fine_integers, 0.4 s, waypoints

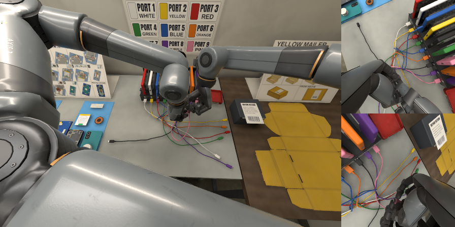R 422 44 127, -52 54 -66, 8 -74 -67, 1, tips 17 33 107, 25 56 109, 6 45 64, -14 43 57. L 416 46 134, 43 -59 -68, 27 -63 73, 15, tips 16 -31 124, 25 -63 125, 6 -62 124, -13 -40 66. Base. Head 18 58. Camera 116 22 576, 51 17 -84, 31 -95 0
42224,4375,12690,-23506,-3516,6149,82,1694,3346,10747,2479,5634,10884,560,4522,6433,-1354,4281,5713,41621,4631,13417,22826,5552,3890,1538,1610,-3053,12363,2491,-6255,12471,560,-6228,12438,-1313,-4047,6642,0,0,0,3179,10054

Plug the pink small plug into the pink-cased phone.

42246,4412,12725,-23506,-3514,6149,47,1823,3665,10625,2479,5232,10669,560,4530,6345,-1339,4227,5666,41631,4629,13403,22822,5534,3903,745,1684,-3051,12366,2357,-5395,12477,560,-5369,12447,-1349,-4042,6591,-19,2,4,3189,10052
